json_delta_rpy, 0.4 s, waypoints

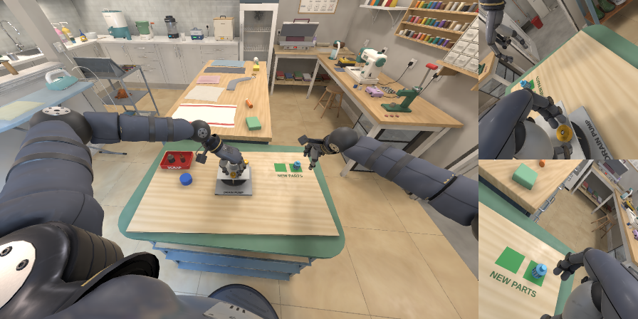R 667 -67 163, 0 0 -100, 97 26 0, 59, tips 14 9 124, 24 84 126, 6 83 125, -10 40 66, -21 39 59. L 500 213 140, 0 1 -100, -37 93 1, 28, tips 15 -25 124, 24 -69 125, 6 -69 126, -10 -41 65, -21 -39 59. Base. Head 22 46. Camera 125 31 646, 65 26 -72, 38 -93 0

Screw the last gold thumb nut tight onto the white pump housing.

{"right": {"position": {"x": 0.3, "y": -0.3, "z": -0.1}, "grip": 0.61, "thumb": {"thumb_x": 0.1, "thumb_y": 0.0, "thumb_z": 0.0}, "index": {"index_x": 0.0, "index_y": 0.2, "index_z": 0.0}, "middle": {"middle_x": 0.0, "middle_y": 0.6, "middle_z": 0.0}, "ring": {"ring_x": 0.0, "ring_y": 0.0, "ring_z": 0.1}, "little": {"little_x": 0.3, "little_y": 0.0, "little_z": 0.1}}, "left": {"position": {"x": -0.3, "y": -0.8, "z": -5.7}, "rotation": {"roll": -0.3, "pitch": 0.0, "yaw": 29.0}, "grip": 0.29, "thumb": {"thumb_x": 0.3, "thumb_y": -0.5, "thumb_z": -0.4}, "index": {"index_x": 0.0, "index_y": -0.1, "index_z": 0.0}, "middle": {"middle_x": 0.0, "middle_y": 0.5, "middle_z": -0.5}, "ring": {"ring_x": 0.0, "ring_y": 0.5, "ring_z": 0.3}, "little": {"little_x": 0.2, "little_y": 0.0, "little_z": 0.5}}}
